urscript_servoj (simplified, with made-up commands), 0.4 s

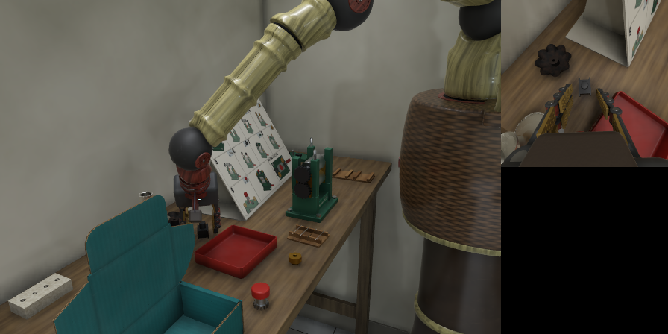R joints -51 53 52 28 -34 60 125, 568 453 34, 31 -40 -86, -79 -61 0, 52. Torso joints 383. Camera -4 1128 490, 50 -80 -33, -85 -52 -5
servoj([-0.8932, 0.9259, 0.9084, 0.4849, -0.6015, 1.0394, 2.1740])
rq_move(155)
set_torso([0.383])

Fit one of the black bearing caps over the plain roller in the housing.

servoj([-0.8933, 0.9305, 0.9209, 0.4638, -0.6001, 1.0414, 2.1706])
